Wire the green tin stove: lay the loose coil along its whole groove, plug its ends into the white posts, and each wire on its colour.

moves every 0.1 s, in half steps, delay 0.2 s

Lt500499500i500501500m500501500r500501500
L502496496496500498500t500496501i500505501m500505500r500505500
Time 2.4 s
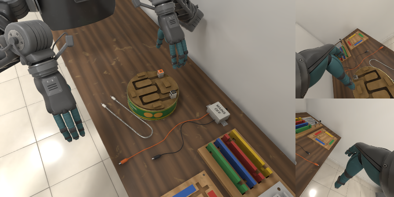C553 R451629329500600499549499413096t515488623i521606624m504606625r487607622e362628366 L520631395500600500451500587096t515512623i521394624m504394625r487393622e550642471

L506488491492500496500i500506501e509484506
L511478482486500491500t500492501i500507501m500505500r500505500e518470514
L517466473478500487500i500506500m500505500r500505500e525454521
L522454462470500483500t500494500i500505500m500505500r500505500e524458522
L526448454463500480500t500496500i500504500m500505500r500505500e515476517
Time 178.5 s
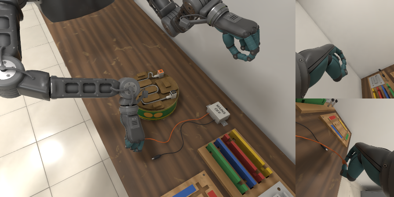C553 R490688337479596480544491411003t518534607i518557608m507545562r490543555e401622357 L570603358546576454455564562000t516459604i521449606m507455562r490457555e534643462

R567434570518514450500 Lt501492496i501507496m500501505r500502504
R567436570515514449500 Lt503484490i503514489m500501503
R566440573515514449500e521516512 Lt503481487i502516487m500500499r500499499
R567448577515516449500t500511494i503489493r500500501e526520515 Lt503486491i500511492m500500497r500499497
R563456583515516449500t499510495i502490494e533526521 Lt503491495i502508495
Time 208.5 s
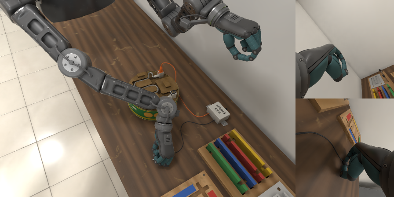C553 R513709331457588479542499409005t517531606i518558607m506543574r490540566e439638389 L570603357546576454455565562000t518459604i519449606m507456566r490458558e534643462

Rt501504499m500500497 Lt501495497i502505497m500500497r500499498
Rm500500497r500500497 Lt501500500i501500500m500499497r500499498
Rm500500497r500500497 Lt500503501i500498501m500499498r500499498
Rt500503499m500500497 Lm500500502r500500501
Ri500495499m500500497r500500497e500498497 Lm500501505r500501503
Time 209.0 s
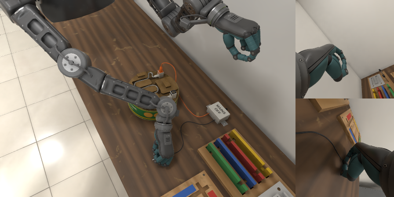C553 R513709331457588479542499409002t518534605i519558606m506544570r490541562e439638389 L570603357546576454455565562000t518460604i521448606m507455561r490457555e534643462

Rt501507497i501492497m500500497 Lt501492496i501508495m500501505r500502504
Rt501511494i502487494m500500497r500501498 Lt502483490i503515489
R495504506t502512494m500500497r500501498 Lt503482488i504515488m500499499r500500499
R496496508502500499500m500501498e488496484 Lt502487492i503512492m500500497r500499497
R498480511502502493500m500501498r500501498e475494466 Lt501491495i502508495m500500497
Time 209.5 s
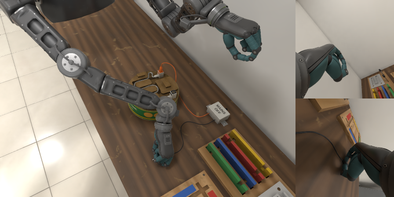C553 R512708331457588479542499409000t517535605i523557606m506544565r490541558e439638388 L570603357546576454455565562000t517460604i519448606m507456566r490458558e534643462

R500458510503502488500t502511495e461494454 Lt501496498i501504498m500500497r500499498
R502434513507506475500t502507498i496492496r500501499e442502446 Lt500501500i501500500m500499497r500499498
R505422526510508463500t503506498i496493496e427508445 Li500499501m500499500r500499500
R504422546514512448500t503507497i497491494 Lm500500503r500501502
R506424562515514437500t503510495i501489493 Lt500499500i500501500m500501505r500502504
